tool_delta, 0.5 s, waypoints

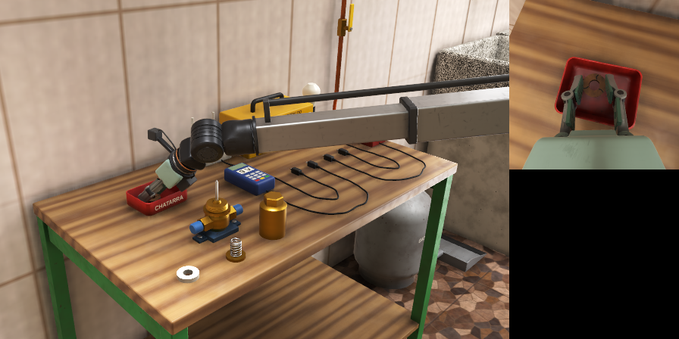R -231 575 1107, -61 72 33, 48 0 88, 37. Camera 602, 1 42 91, 100 -2 0

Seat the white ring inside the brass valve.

R516499482500500500515
